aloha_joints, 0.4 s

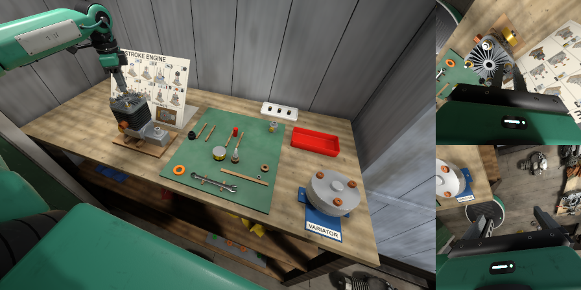R joints 150 83 -128 124 -72 104 -139, 397 -423 254, 0 0 -100, 0 -100 0, 110. L joints 130 71 -124 85 -79 95 140, 557 579 227, 0 0 -100, 77 64 0, 22. Torso joints 576. Base. Head 22 46. Camera 128 30 548, 64 26 -73, 37 -93 0
[2.268, 1.245, -2.169, 1.478, -1.373, 1.657, 2.444, 0.20, 2.613, 1.446, -2.229, 2.170, -1.259, 1.817, -2.419, 1.00, 0.576, 0.000, 0.000, 0.000, 0.381, 0.810]

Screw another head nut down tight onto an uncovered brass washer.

[2.267, 1.245, -2.168, 1.477, -1.373, 1.658, 2.442, 0.00, 2.613, 1.446, -2.229, 2.170, -1.259, 1.816, -2.419, 1.00, 0.576, 0.000, 0.000, 0.000, 0.379, 0.810]
